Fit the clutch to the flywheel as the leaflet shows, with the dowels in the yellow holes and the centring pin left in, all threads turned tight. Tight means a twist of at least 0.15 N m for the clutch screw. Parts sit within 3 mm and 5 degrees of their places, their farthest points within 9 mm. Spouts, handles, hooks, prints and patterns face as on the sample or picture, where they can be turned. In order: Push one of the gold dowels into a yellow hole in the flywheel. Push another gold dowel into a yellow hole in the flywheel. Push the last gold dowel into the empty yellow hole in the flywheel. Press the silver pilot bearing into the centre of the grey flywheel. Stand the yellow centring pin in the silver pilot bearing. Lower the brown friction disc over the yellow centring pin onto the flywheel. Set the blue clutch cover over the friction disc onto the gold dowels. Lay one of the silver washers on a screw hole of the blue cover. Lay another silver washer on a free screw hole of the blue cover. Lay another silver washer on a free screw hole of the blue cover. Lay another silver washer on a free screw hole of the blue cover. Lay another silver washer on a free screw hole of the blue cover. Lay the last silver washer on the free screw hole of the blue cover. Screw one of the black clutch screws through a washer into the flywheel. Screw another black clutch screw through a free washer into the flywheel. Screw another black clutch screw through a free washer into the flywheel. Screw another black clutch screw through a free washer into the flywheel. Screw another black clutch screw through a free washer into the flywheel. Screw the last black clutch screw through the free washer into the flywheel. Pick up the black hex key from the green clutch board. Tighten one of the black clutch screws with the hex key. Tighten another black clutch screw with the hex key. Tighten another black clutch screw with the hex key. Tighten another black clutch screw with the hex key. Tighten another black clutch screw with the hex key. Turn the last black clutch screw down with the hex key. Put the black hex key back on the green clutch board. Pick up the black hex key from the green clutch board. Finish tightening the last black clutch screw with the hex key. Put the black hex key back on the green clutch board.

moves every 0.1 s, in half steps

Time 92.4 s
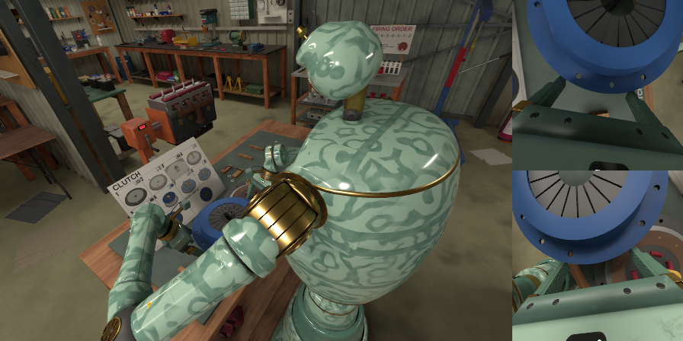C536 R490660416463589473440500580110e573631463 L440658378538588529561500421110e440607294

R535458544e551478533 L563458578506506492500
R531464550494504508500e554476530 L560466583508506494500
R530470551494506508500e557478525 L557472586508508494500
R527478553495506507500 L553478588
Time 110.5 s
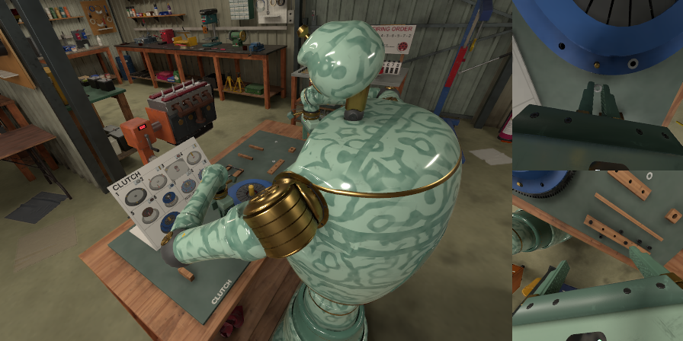C536 R551633484500600501486500599110e622586481 L456671417501600501568500426014e444618346

L500474547500532500500
L499482548500532500500
L499484548501532502500e519496544
L500486547501532502500
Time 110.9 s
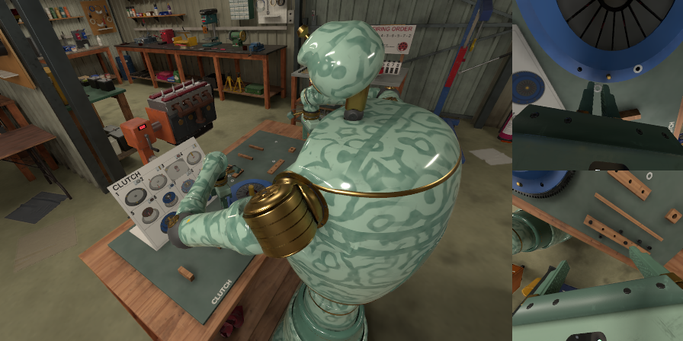C536 R551633484500600501486500599110e622586481 L456665429501600501545500411014e447615357

L499486545501530502500
L498490538501524502500
L499498527500518500500
L500508516502512499500
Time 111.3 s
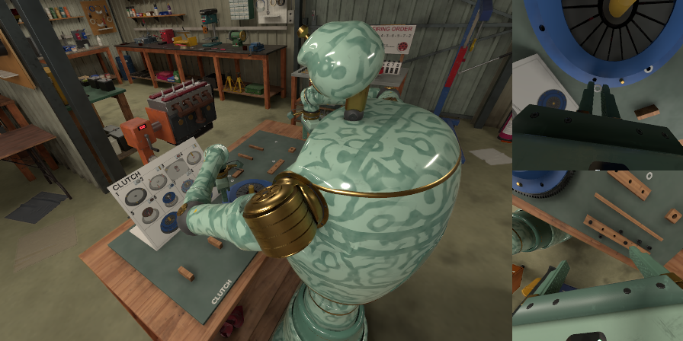C536 R551633484500600501486500599110e622586481 L456664437501600500527500404014e451613365

L501518507503506500500
L500514503
hold
hold
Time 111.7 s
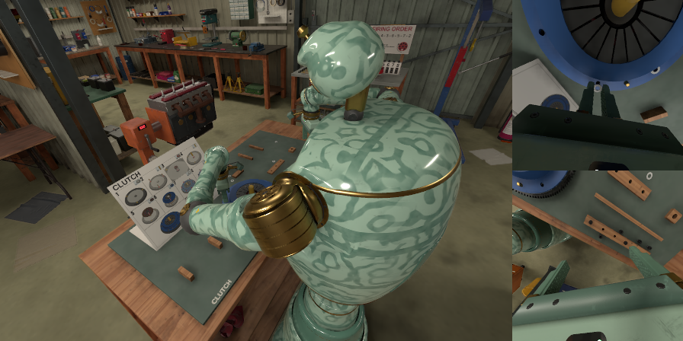C536 R551633484500600500486500599110e622586481 L456666439501600502525501403014e452614365

hold
L502510499
L502518499
L502520499
